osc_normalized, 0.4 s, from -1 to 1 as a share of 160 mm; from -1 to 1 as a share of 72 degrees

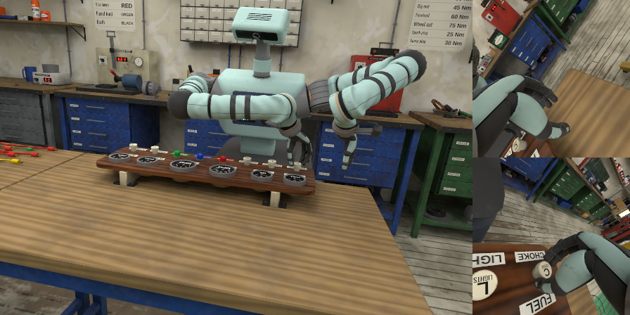R 336 166 88, -1 1 -100, -65 76 1, 29, tips 12 19 104, 20 61 105, 6 61 105. L 407 299 120, 0 0 -100, 97 -25 0, 36, tips 13 -15 104, 19 -64 105, 5 -64 105. Base. Camera 1294 146 390, -94 -17 -30, -20 98 6

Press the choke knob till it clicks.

[0.061, -0.066, 0.080, -0.001, -0.003, 0.000, 0.10, -0.001, -0.007, 0.000, 0.000, 0.000, 0.000, 0.000, 0.000, 0.000, 0.000, 0.000, 0.000, 0.000, 0.000, 0.000, 0.10, 0.000, 0.000, 0.000, 0.000, 0.000, 0.000, 0.000, 0.000, 0.000, 0.000, 0.000, 0.000]
